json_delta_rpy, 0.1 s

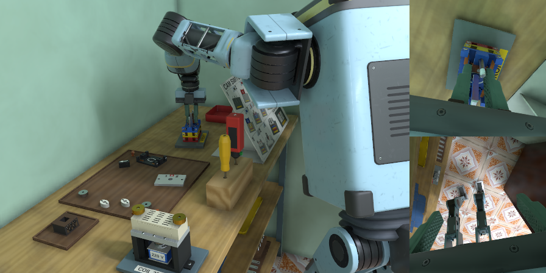R 330 -157 301, 0 0 -100, 0 -100 0, 110. L 578 374 84, 1 1 -100, -31 -95 -1, 19. Base. Camera -723 545 572, 91 -15 -39, -18 -98 -4

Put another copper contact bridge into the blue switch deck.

{"left": {"position": {"x": -0.4, "y": 0.4, "z": -1.4}, "grip": 0.15}}
